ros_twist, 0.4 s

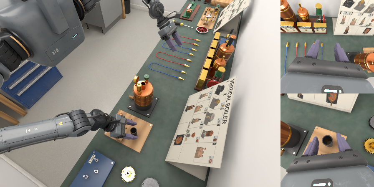R 542 -171 87, 61 35 -71, 50 -86 0, 59. L 567 308 259, 70 -12 -71, -18 -98 0, 50. Base. Camera 701 -378 779, -27 50 -82, 89 45 -2

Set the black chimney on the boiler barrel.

right_twist: {linear: {x: -0.001, y: -0.001, z: -0.003}, angular: {x: 0.01, y: -0.01, z: 0.00}}
right_gripper: {position: 0.019}
left_twist: {linear: {x: 0.000, y: 0.000, z: 0.000}, angular: {x: 0.00, y: 0.00, z: 0.00}}
left_gripper: {position: 0.050}
cmd_vel: {linear: {x: 0.000, y: 0.000}, angular: {z: 0.000}}
